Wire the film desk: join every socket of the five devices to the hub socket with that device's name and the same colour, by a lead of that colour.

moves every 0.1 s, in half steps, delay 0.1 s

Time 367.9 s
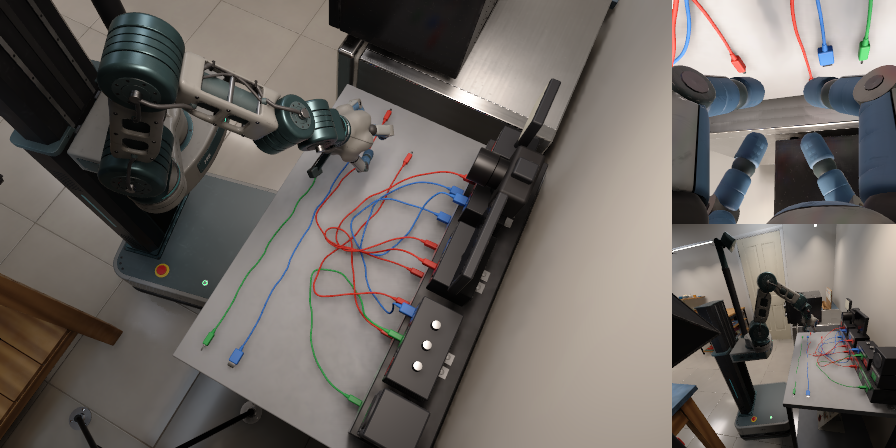C568 R518726395539581544485459590049t500466657i534500657m500534657r466500658e439628359

R493518549494470505500
R494514539494474503500
R497510526496482502500
R498506516498490502500
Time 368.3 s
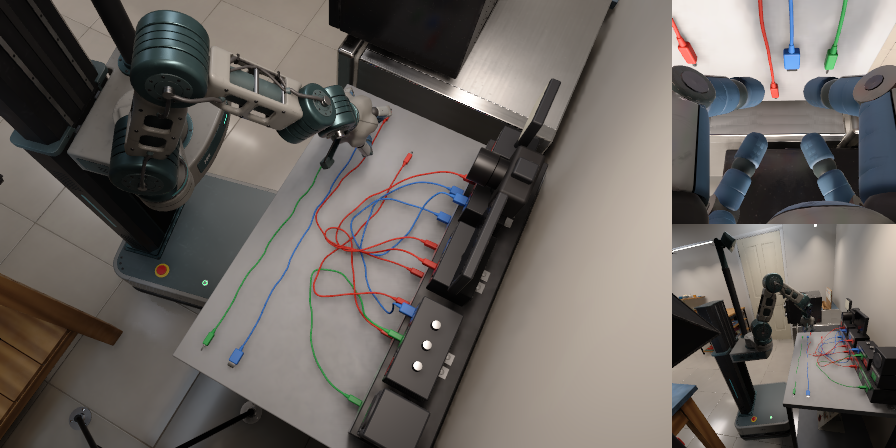C568 R517730405526584547466462586049t500466657i534500657m500534657r466500658e447630362

R497502508500496500500
hold
R500500500
hold
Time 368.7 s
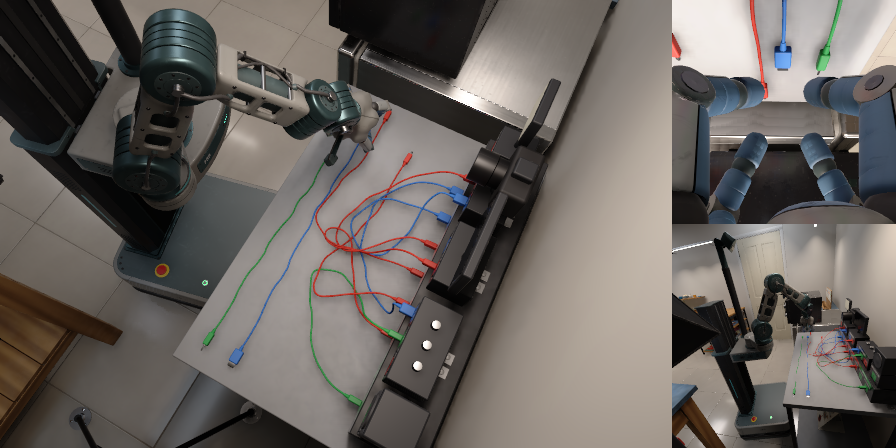C568 R516730408523585548462463585049t500466657i534500657m500534657r466500658e448630363

hold
R500502502502500500500
R502508504506500497500
R505516508513500493500
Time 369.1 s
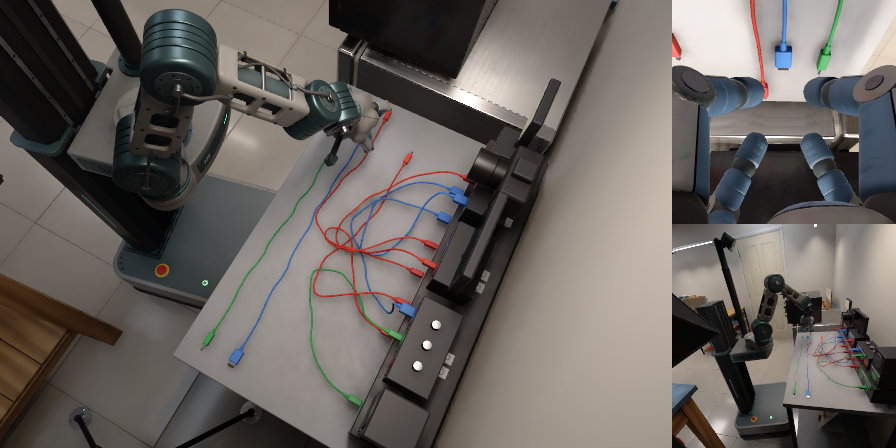C568 R516731408523584548462462584049t500466657i534500657m500534657r466500658e449631363

R507522511519500490500e521522486
R508530517525500489500e528536481
R508538521529500487500e542546479
R510544521531500485500
